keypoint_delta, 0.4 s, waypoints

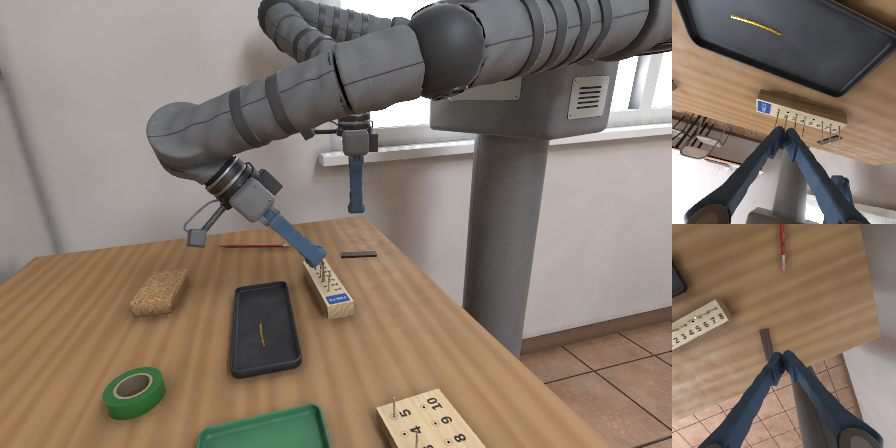R 32 229 756, 0 100 5, -1 -5 100, 0. L -47 243 548, 62 77 17, -37 9 93, 1. Camera 1128, -2 33 94, 100 5 0

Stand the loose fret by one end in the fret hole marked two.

L500505500502500496498500504
